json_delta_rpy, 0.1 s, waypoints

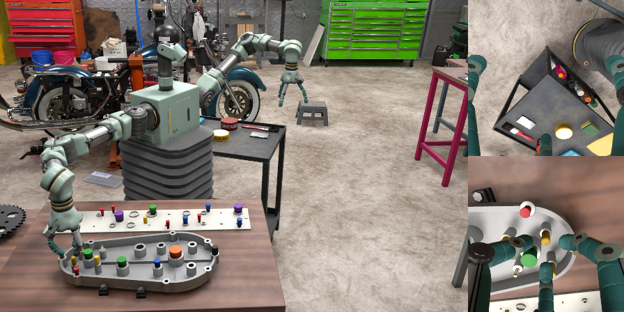R 297 -747 1103, 0 0 -100, -100 3 0, 36, tips 0 -26 146, 23 13 146, -22 13 147. L 415 432 1301, 0 0 -100, 0 -100 0, 142, tips 0 82 147, 71 -41 147, -71 -41 147. Base. Camera 1284 -1330 1909, -50 75 -42, 83 56 1

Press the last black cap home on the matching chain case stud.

{"right": {"position": {"x": -2.1, "y": 2.8, "z": 16.8}, "rotation": {"roll": 0.1, "pitch": 0.1, "yaw": -0.3}, "grip": 0.29, "thumb": {"thumb_x": 0.0, "thumb_y": -2.3, "thumb_z": -0.1}, "index": {"index_x": 2.7, "index_y": 1.3, "index_z": 0.0}, "middle": {"middle_x": -2.1, "middle_y": 1.3, "middle_z": 0.1}}, "left": {"position": {"x": -1.9, "y": 3.3, "z": -0.7}, "rotation": {"roll": -0.2, "pitch": -0.1, "yaw": 0.0}}, "base": {"forward": 0.4, "left": 0.5, "turn_left": 0.0}}
